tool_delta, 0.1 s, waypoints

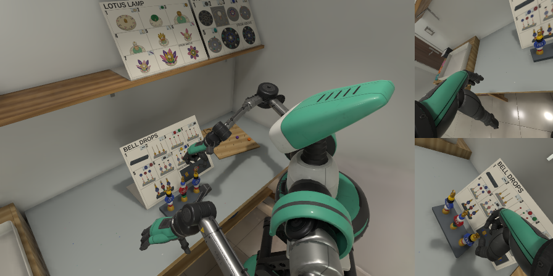R -50 712 820, -1 100 0, -96 -1 29, 14, tips 18 27 107, 17 67 108, 6 43 74, -10 40 66, -21 39 60. L -112 652 411, 1 100 -1, 95 -1 -31, 96, tips 15 12 123, 21 -106 124, 4 -106 125, -13 -107 122, -28 -104 102. Base. Camera 883, 0 56 83, 100 0 0

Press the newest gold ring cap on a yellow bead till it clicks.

R500500507499500501501t500500501i500501501m500500500l501500500 L500501501501500500500 B500500500
